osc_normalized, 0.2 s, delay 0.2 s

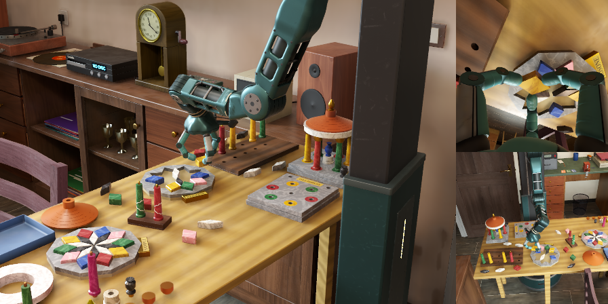R 459 -111 898, -1 0 -100, 9 100 0, 35, tips 0 -26 136, 22 13 136, -23 13 137. Base. Camera -544 1320 1615, 50 -78 -37, -84 -54 0

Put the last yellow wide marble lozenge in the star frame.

[0.119, 0.013, -0.044, 0.000, -0.001, 0.095, 0.72, 0.000, 0.000, 0.000, 0.000, 0.000, 0.000, 0.000, 0.000, 0.000, 0.000, 0.000, 0.000]
